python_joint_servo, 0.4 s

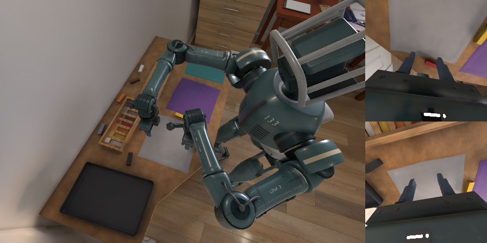R joints 93 32 -92 87 -87 90 -91, 511 -143 71, -1 0 -100, -56 -83 1, 55. L joints 97 11 -93 104 -84 87 -121, 362 -29 82, 0 1 -100, -56 -83 -1, 55. Torso joints 294. Base. Camera 509 234 808, -18 -45 -88, -96 29 5
right.servo_j([1.616, 0.559, -1.603, 1.515, -1.526, 1.572, -1.588])
right.gripper.move(0.055)
left.servo_j([1.694, 0.194, -1.626, 1.818, -1.462, 1.521, -2.115])
left.gripper.move(0.055)
torso.move(0.294)
base.move(0.000, 0.000, 0.000)

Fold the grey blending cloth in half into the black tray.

right.servo_j([1.583, 0.556, -1.618, 1.513, -1.552, 1.538, -1.582])
left.servo_j([1.649, 0.177, -1.664, 1.821, -1.514, 1.481, -2.120])
